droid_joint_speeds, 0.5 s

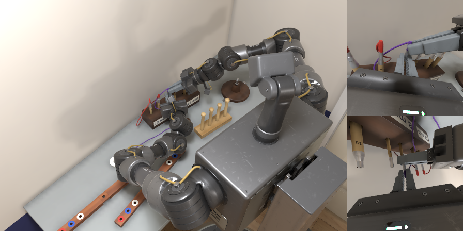R joints 78 49 -97 110 -20 -16 85, 600 -145 151, 53 63 -57, -76 65 0, 7. L joints 56 1 -106 82 48 -51 -129, 608 -135 111, 89 -42 -18, -43 -90 0, 7. Torso joints 744. Base. Camera -201 540 1246, 48 -42 -77, -65 -76 1

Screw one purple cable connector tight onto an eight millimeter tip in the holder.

[0.01, 0.00, 0.00, 0.01, -0.02, -0.02, 0.02, 0.83, 0.00, 0.00, 0.00, 0.00, -0.01, 0.00, 0.00, 0.81, 0.000, 0.000, 0.000, 0.000]
